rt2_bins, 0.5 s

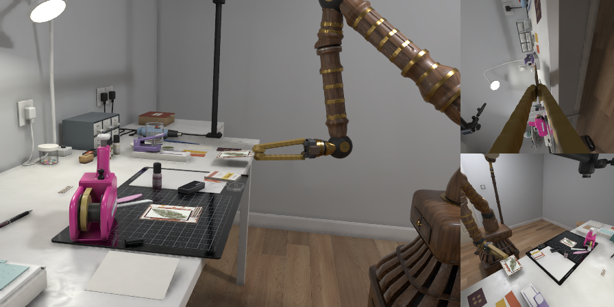R 754 -99 799, 94 33 -8, -9 0 -100, 0. Camera 626 1503 1160, 14 -96 -22, -99 -15 5

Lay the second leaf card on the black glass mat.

0 130 129 139 128 128 128 255
